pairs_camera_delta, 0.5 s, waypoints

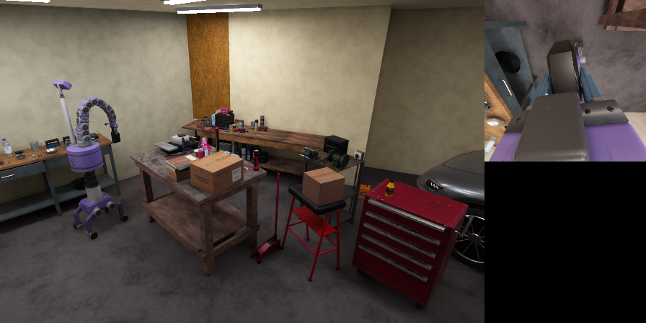R -1600 -357 3625, 0 91 41, 82 24 -52, 54. Base. Camera 1391, 0 -91 -40

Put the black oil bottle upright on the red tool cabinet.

position x=+0 y=-1 z=-2 grip=-8 | base forward=-25 left=-37 turn_left=-0.2
